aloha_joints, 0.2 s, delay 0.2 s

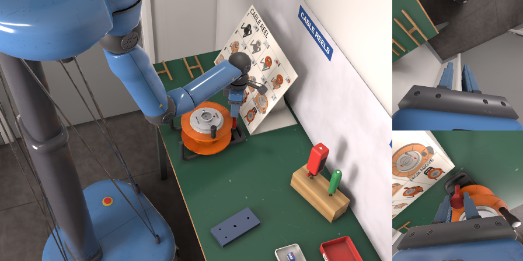R joints -1 10 87 0 -97 -133, 498 -209 129, 0 0 -100, -72 -69 0, 30. L joints 33 -5 118 0 -104 -1, 371 402 207, 13 8 -99, -53 85 0, 24. Torso joints 837. Base. Camera -368 -1112 1496, 39 51 -77, 80 -61 0
[0.569, -0.088, 2.066, 0.000, -1.823, -0.009, 0.25, -0.016, 0.173, 1.523, 0.000, -1.698, -2.320, 0.32, 0.837, 0.000, 0.000, 0.000]

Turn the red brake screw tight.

[0.569, -0.088, 2.066, 0.000, -1.823, -0.009, 0.25, -0.014, 0.171, 1.524, 0.003, -1.696, -1.424, 0.00, 0.836, 0.000, 0.000, 0.000]
